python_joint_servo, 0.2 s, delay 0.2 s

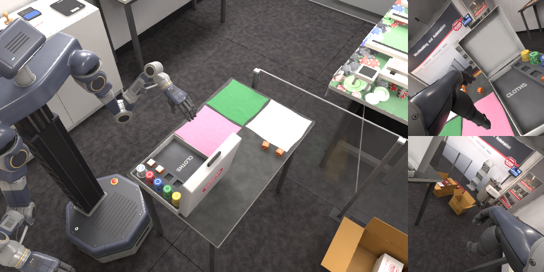R joints 85 25 -36 114 56 -92 -34, 404 -403 182, 25 5 -97, 95 17 26, 45, tips 15 16 125, 24 77 126, 7 77 126, -10 40 66, -21 39 59. L joints 77 20 -27 119 58 -94 -36, 407 360 203, 33 -9 -94, -91 24 -34, 96, tips 15 12 123, 21 -106 124, 4 -106 125, -13 -107 122, -28 -104 102. Torso joints 596. Base. Camera 961 -402 1284, -30 52 -80, 88 48 -2
right.servo_j([1.488, 0.433, -0.627, 1.982, 0.979, -1.606, -0.589])
right.gripper.move(0.045)
right.move_thumb(0.015, 0.016, 0.125)
right.move_index(0.024, 0.077, 0.126)
right.move_middle(0.007, 0.077, 0.126)
right.move_ring(-0.010, 0.040, 0.066)
right.move_little(-0.021, 0.039, 0.059)
left.servo_j([1.335, 0.346, -0.465, 2.076, 1.007, -1.645, -0.621])
left.gripper.move(0.096)
left.move_thumb(0.015, 0.012, 0.123)
left.move_index(0.021, -0.106, 0.124)
left.move_middle(0.004, -0.106, 0.125)
left.move_ring(-0.013, -0.107, 0.122)
left.move_little(-0.028, -0.104, 0.102)
torso.move(0.596)
base.move(0.000, 0.000, 0.000)

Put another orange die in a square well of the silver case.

right.servo_j([1.487, 0.434, -0.628, 1.980, 0.978, -1.604, -0.588])
right.gripper.move(0.046)
right.move_middle(0.007, 0.077, 0.125)
left.servo_j([1.334, 0.347, -0.466, 2.075, 1.006, -1.644, -0.621])
base.move(0.008, 0.100, -0.083)
